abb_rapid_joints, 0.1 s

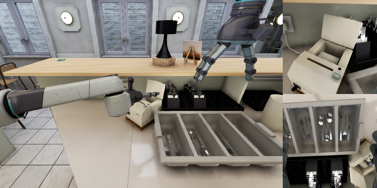R joints 159 38 -129 76 -48 106 118, 511 -244 399, 0 0 -100, 0 100 0, 126, tips 0 -75 146, 12 74 147, -12 74 147. L joints 111 33 -94 99 -149 48 -13, 733 3 238, 91 -33 -24, -34 -94 4, 126, tips 0 89 137, 12 -88 138, -12 -88 138. Torso joints 231. Camera 172 -1 518, 88 0 -47, 0 -100 0
T_ROB_R: MoveAbsJ [158.9,37.9,-128.6,76.5,-48.1,105.5,118.3], vmax, fine, tool0;
T_ROB_R: g_MoveTo 126.1;
T_ROB_R: Set_thumb [0.0,-74.9,145.6];
T_ROB_R: Set_index [11.5,73.6,146.7];
T_ROB_R: Set_middle [-11.5,73.6,146.7];
T_ROB_L: MoveAbsJ [110.7,33.3,-93.5,99.0,-148.9,47.5,-13.2], vmax, fine, tool0;
T_ROB_L: g_MoveTo 126.1;
T_ROB_L: Set_thumb [0.0,89.4,136.6];
T_ROB_L: Set_index [11.5,-87.9,137.8];
T_ROB_L: Set_middle [-11.5,-87.6,137.6];
Set_torso [231.1];

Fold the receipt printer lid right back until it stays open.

Stop;
